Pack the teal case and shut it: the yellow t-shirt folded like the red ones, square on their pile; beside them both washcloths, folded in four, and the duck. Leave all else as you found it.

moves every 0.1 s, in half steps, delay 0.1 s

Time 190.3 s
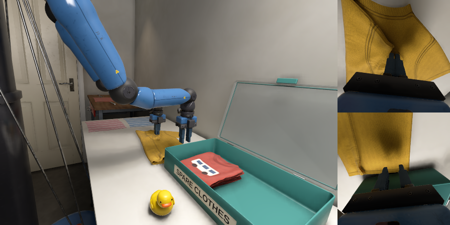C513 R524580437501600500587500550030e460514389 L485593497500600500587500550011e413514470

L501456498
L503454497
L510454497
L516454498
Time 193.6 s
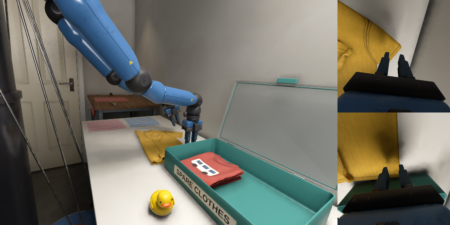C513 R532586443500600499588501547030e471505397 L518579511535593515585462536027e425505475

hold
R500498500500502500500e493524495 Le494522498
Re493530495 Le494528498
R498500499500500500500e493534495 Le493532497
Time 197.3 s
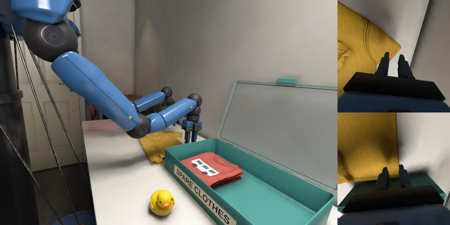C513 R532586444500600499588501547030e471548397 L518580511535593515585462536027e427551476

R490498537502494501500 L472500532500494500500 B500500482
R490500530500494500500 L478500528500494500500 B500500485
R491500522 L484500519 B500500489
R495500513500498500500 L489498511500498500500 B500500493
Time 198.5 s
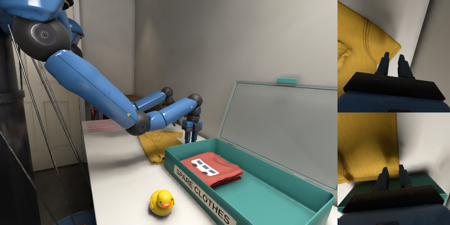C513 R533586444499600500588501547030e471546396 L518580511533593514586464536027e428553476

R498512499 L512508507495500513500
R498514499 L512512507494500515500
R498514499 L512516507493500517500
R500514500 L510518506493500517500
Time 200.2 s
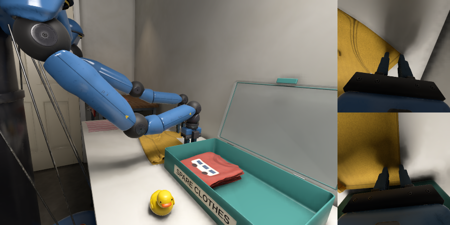C513 R532595444500600500588500547030e469548395 L525595515500600500592500539027e452521486

R500506500 L500504500
R498506499
R498506499500500500497 L500502500
R498508499500500500496 L500502500
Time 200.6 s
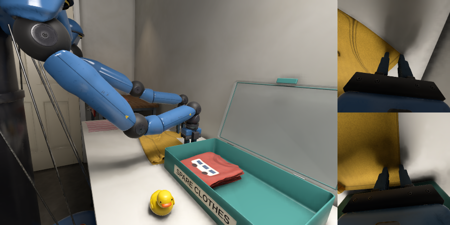C513 R532596444500600500588500547030e469548395 L525596515500600500592500539027e452521486

R498510499500500500508 L500502500
L500504500
R500508500
L502506501
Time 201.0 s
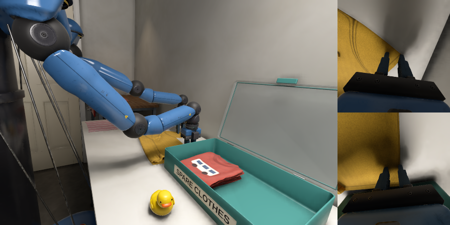C513 R532596444500600500588500547026e469548395 L525596515501600500592499539027e453520486

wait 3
L500506500
hold
hold
R500506500499500502497 L500508500499500502497
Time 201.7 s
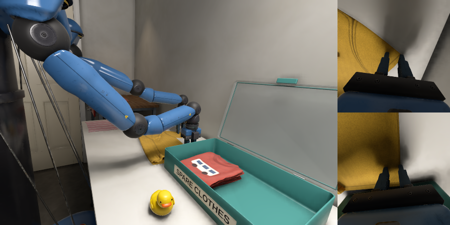C513 R532596444500600500588500547028e469548395 L525596515500600500592499539027e453519486

L500508500499500502496
R500508500500500500500 L498506499500500500508
hold
R500508500500500500497 L498508499500498500497
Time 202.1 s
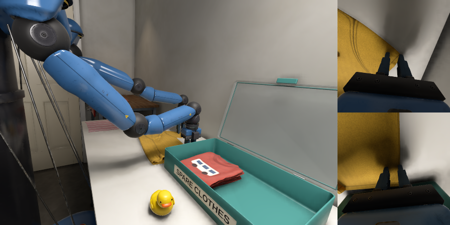C513 R532596444500600500588500547025e470547395 L525596515500600500592500539023e453518486

hold
R501508498500500500497 L498508499499500502500
hold
R500506500500500500497 L500508500499500502497
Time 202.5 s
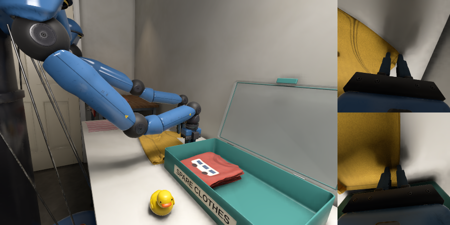C513 R532596444500600500588500547019e469547395 L525596515500600500592499539020e453519486

hold
R502508501500500500497 L498508499500500500497
hold
R500508500500500500497 L498508499499500502497
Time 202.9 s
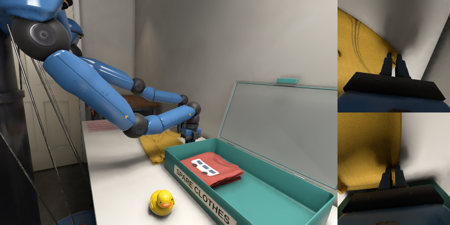C513 R532596444500600500588500547014e469548395 L526596515500600500592500539015e453518486

hold
R501506498500500500497 L498510499500500500497
hold
R500508500499500502497 L497508501499500502497
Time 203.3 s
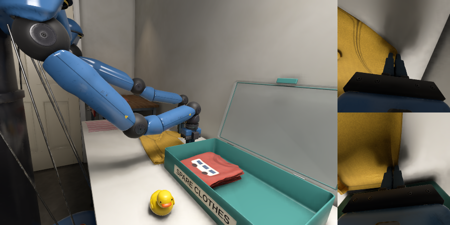C513 R532596444500600500588499547007e469548395 L526596515500600500592499539008e453518486

L497508501499500502500
L498510499
R500506500
hold
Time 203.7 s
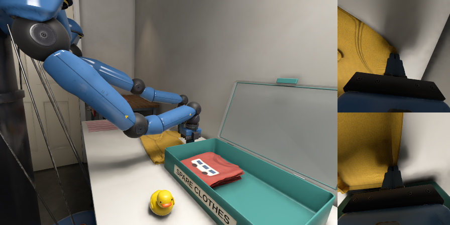C513 R532596444500600500588500547004e470547395 L525596515500600500592500539002e454518487

R499506497500500500508 L496508499
L494508498
R496508499
R494508498 L493510497
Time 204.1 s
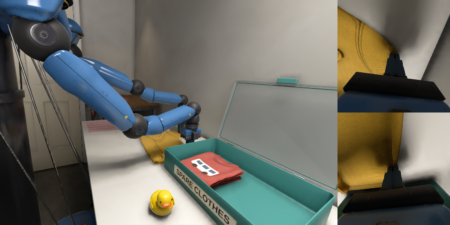C513 R532596443500600501588500547005e469548395 L525596515500600500592500539002e453520486

R495506496
R495506496 L493510497
R496508499 L493510497
R494508498 L493510497
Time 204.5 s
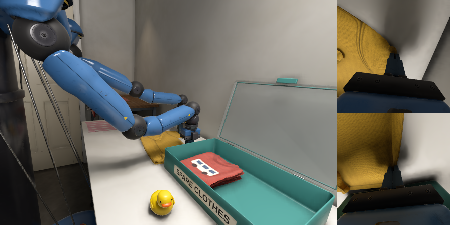C513 R531596443500600501588499547005e468549394 L525596515501600500592499539002e452522486

L493508497
R494510498 L493510497
R494510498 L494510498
R495508496 L493510497
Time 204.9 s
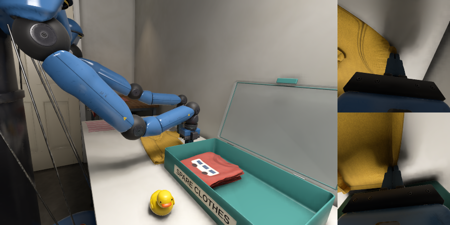C513 R531596443500600501588499547005e468549394 L524596514501600500592499539002e450525485

R495508496 L493510497
R494510498
R496510499
hold
